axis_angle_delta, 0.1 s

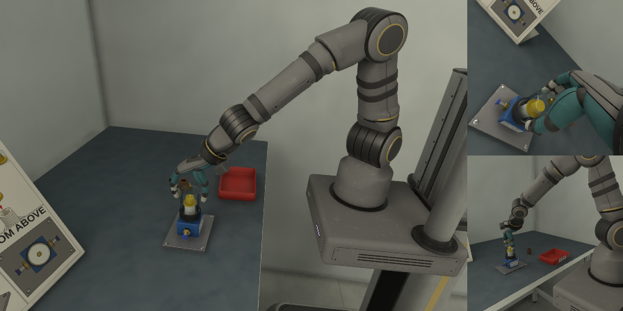R 489 127 962, -2 0 -100, 98 -19 -2, 53, tips 13 6 104, 18 72 105, 3 72 105. Base. Camera 362 699 1371, 5 -89 -46, -100 -8 5

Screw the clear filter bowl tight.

position: 0.1 -0.1 0.2; rotation: 0.01 -0.02 1.00 22.5; gripper: 5.3; thumb: 0.0 0.0 0.0; index: 0.0 0.0 0.0; middle: 0.0 0.0 0.0
